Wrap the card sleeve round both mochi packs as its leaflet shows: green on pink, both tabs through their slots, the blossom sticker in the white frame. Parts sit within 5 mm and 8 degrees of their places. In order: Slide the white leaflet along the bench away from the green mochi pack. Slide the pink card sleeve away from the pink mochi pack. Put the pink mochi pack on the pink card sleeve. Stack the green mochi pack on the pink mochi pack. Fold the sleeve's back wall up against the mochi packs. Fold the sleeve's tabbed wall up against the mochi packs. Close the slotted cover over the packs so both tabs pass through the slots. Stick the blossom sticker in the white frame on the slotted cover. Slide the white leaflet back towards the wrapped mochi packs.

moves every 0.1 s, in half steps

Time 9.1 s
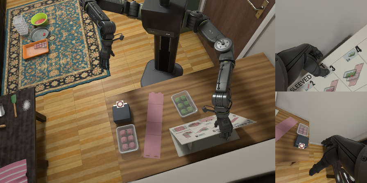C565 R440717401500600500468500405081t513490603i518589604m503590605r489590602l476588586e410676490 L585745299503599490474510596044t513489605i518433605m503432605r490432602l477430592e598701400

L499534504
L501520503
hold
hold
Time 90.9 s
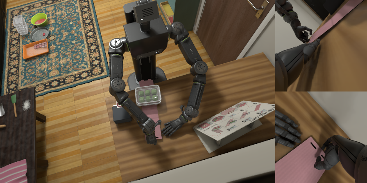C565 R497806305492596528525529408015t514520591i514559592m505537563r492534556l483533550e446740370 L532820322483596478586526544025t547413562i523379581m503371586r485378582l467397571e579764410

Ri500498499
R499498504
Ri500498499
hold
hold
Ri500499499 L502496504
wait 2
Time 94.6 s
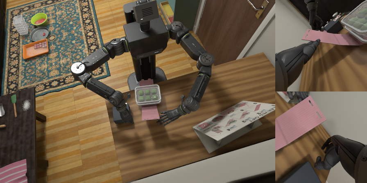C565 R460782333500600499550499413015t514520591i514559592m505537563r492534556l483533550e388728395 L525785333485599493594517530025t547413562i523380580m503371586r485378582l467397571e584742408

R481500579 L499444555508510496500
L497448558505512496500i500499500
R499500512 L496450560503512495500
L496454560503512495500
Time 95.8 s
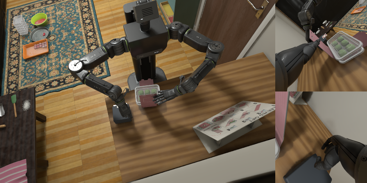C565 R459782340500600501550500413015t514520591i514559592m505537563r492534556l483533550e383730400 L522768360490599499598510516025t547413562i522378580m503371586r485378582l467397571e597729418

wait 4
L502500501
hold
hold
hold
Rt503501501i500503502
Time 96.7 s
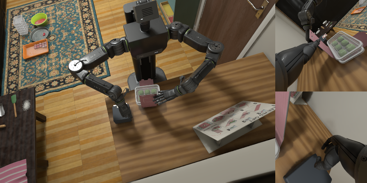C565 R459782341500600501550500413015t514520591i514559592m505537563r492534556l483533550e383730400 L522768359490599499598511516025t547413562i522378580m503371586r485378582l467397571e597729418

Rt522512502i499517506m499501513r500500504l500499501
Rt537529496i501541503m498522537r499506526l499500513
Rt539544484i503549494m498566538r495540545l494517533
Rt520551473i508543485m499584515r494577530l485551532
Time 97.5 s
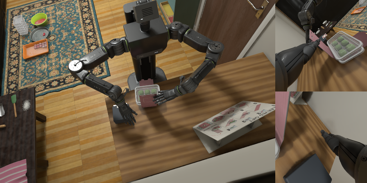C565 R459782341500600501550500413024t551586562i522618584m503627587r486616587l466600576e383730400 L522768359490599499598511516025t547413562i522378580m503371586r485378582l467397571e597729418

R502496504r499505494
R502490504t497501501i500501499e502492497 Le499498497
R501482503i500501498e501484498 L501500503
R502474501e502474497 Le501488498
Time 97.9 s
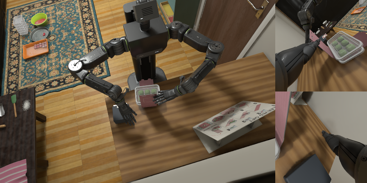C565 R459781341500600501550500413025t547587563i523621581m503629586r485621582l467601574e383729400 L522768359490599499598511516025t547413562i522378580m503371586r485378582l467397571e597729418

R502468501e502468497 Le501486498
R501460503i500501499m500500499e502460497 Le500482500
R501456503e501456498 Le499478497
R501452503m501500500e501452498 Le499476497
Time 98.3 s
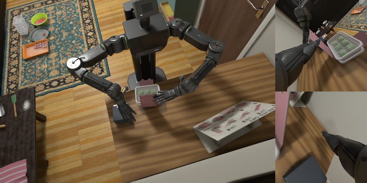C565 R459774341500600501550500413025t547587563i522620582m503629586r485621581l467601574e383722400 L522768359489599499598511516025t547413562i522378580m503371586r485378582l467397571e597726418

R501452503i500501498e502450497 Le499476497
R501452503m500500501e502452497 Le497476498
R501454503e501456498 Le497478498
R501458503i500501499e501460498 Le498480499
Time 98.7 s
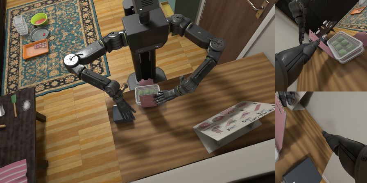C565 R459766341500600501550500413025t547587563i522620583m504629586r485621581l467601574e383714400 L522768359489599499598511516025t547413562i522378580m503371586r485378582l467397571e597721418

R501462503i500501499e502464497 Le499484497
R502468501e501466498
R502478501i500502498 L501496503
Rl500499500e502488497 Le498494499
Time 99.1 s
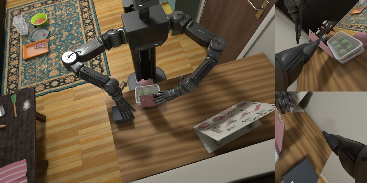C565 R459760340500600500550500413025t547587563i522621582m504629586r485621581l467602574e383708400 L522768359489599499598511516025t547413562i522378580m503371586r485378582l467397571e597719418

R501494503l499502498 L502496501
hold
hold
Rl500500499
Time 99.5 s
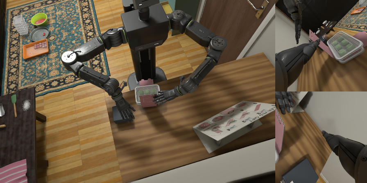C565 R459760340500600501550500413025t547587563i522621581m504629586r485621581l466603572e383707400 L522768359490599499598511516025t547413562i522378580m503371586r485378582l467397571e597718418

Rl500500499
hold
Rl500499500 L502498504
Rl500502497 L503498502 B499501498
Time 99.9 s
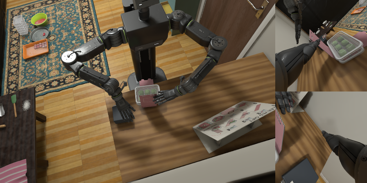C565 R459760340500600501550500413025t547587563i522621581m504629586r485621581l467600575e383707400 L522768359490599499598511516025t547413562i522378580m503371586r485378582l467397571e597718418

L504498501 B499502497
L506498502498498499500 B499502495
L509498501498496499500 B498503494
L510500499500496500500 B497504492
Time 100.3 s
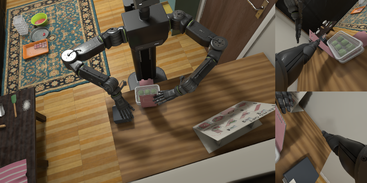C565 R457760342500600501549500413025t547587563i522621581m504629586r485621581l467601574e383707403 L522768359490599499598510516025t547413562i522378580m503371586r485378582l467397571e598718417

L513498499500496500500 B497505490
L514498497500494500500 B496505489
L515498496500494500500 B496506488
L517498497500494500500 B496507486
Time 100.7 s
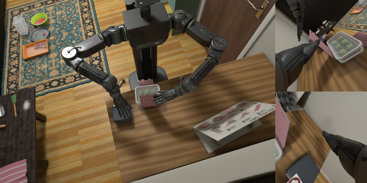C565 R455760346500600501545500411025t547587563i522621581m504629586r485621581l467601574e382707408 L522768359490599499598510516025t547413562i522378580m503371586r485378582l467397571e598718417

L517498497499494502500 B495507485
L519500496499492502500 B494507484
L519498496500492500500 B494508483
L522498496500490500500 B494509482
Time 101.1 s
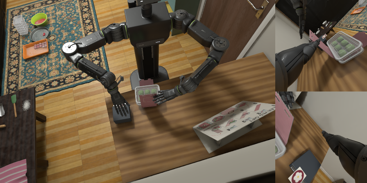C565 R451760351500600501541500409025t547587563i522621581m504629586r485621581l467601574e381707417 L522768360490599499598511515025t547413562i522378580m503371586r485378582l467397571e600718416

L524498492500490500500 B494510481
R503498502 L524500492500490500500 B494510479
L527500492498490499500 B493510478
L526498493498490499500 B493511478
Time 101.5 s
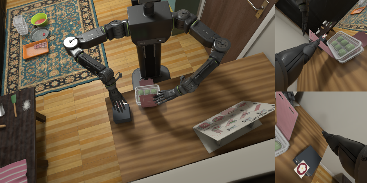C565 R446760357500600501535501406025t547587563i522621581m504629586r485621581l467601574e381707427 L523768360490599499598510515025t547413562i522378580m503371586r485378582l467397571e601718415

L526498493498490499500 B493511478
L527498492500488500500 B493511477
L528498490500488500500e512494508 B492511477
L528498490500488500500e513494509 B492512476
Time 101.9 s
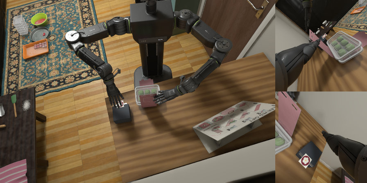C565 R442760365500600501528501404025t547587563i522621581m504629586r485621581l467601574e382707439 L523768360490599499598510516025t547413562i522378580m503371586r485378582l467397571e603717413

L530498491500488500500e512494511 B492512476
L530500491500488500500 B492512475
L530498491500488500500 B492512475
L530498491500488500500 B492512476
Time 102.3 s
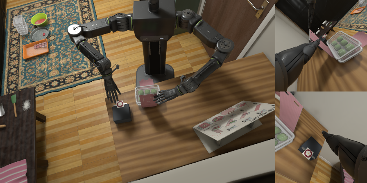C565 R438759374500600500521500402025t547587563i522621581m504629586r485621581l467601574e384708452 L523768360490599499598510516025t547413562i522378580m503371586r485378582l467397571e605716412

L530498491500488500500 B492511476
L530500491500488500500 B493511476
L527500492498488499500 B493512476
L527500492498490499500 B492512477
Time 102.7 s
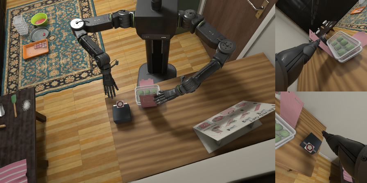C565 R435760382500600501514500401025t547587563i522621581m504629586r485621581l467601574e386708464 L523768360490599499598510516025t547413562i522378580m503371586r485378582l467397571e607716410

L527498492500490500500 B492511477
L526498493500490500500 B493510478
L524498492500490500500 B494510479
L524500492500490500500 B494510479
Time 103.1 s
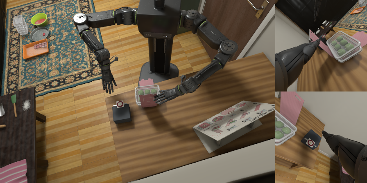C565 R432759390500600500507500400025t547587563i522621581m504629586r485621581l467601574e389708476 L524768360490599499598510516025t547413562i522378580m503371586r485378582l467397571e609716408

L524500492500490500500 B493510480
L523498494500490500500 B493509481
L523498494500490500500e510494507 B494509483
L521498495500492500500e508494506 B495508484
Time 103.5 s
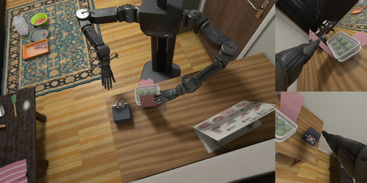C565 R431759397500600500502500400025t547587563i522621581m504629586r485621581l467601574e393707485 L524768360490599499598510516025t547413562i522378580m503371586r485378582l467397571e611716406

L517500492500492500500e508494506 B495507485
L516500494498494499500 B496507486
L515498496498494499500 B496506487
L516498498499494502500 B496505488
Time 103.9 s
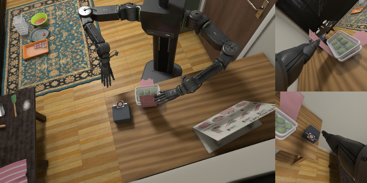C565 R430759402500600501497501400025t547587563i522621581m504629586r485621581l467601574e396708492 L525768360490599499598510516025t547413562i522378580m503371586r485378582l467397571e611715405

L513498499 B497505490
L510498499500496500500 B497504492
L509498497 B498503493
L506498499500496500500 B498503495
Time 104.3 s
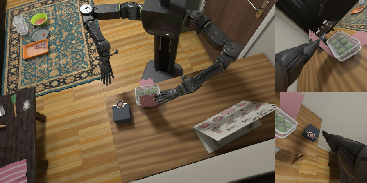C565 R429759405500600500495500400025t547587563i522621581m504629586r485621581l467601574e397708496 L525768360490599499598510516025t547413562i522378580m503371586r485378582l467397571e612715404

L504498501 B499502496
hold
hold
hold
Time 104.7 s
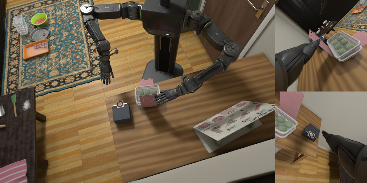C565 R429759406500600500494500400025t547587563i522621581m504629586r485621581l467601574e398708497 L525768360489599499598511517025t547413562i522378580m503371586r485378582l467397571e613715404

R518522517498484499500
R536546532495470497500
R547562541493460496500
R550566544493458496500
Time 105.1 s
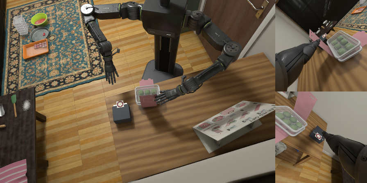C565 R435767410502600498512498401025t547587563i522621581m504629586r485621581l467601574e397711500 L525768360489599499598511517025t547413562i522378580m503371586r485378582l467397571e613715404

R551566542493456496500
R551566542494456494500
R551568542494456494500
R549568542494458494500
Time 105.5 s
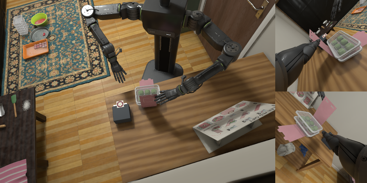C565 R444780417506600495539493408025t547587563i522621581m504629586r485621581l467601574e397715503 L525768360489599499598511517025t547413562i522378580m503371586r485378582l467397571e613715404

R549568542493458496500
R549566542493458496500
R551566542495456497500
R551566542496456495500e501524477 Li500501501
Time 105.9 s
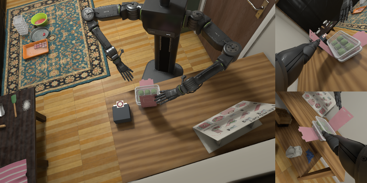C565 R453792425509599494562489422025t547587563i522621581m504629586r485621581l467601574e397718502 L525768360489599499598511517025t547413562i522378580m503371586r485378582l467397571e613715404

R551566542494456494500e502530475
R550566541494458494500
R550566541493458496500 Li500501501
R550566541493458496500 Li501500500
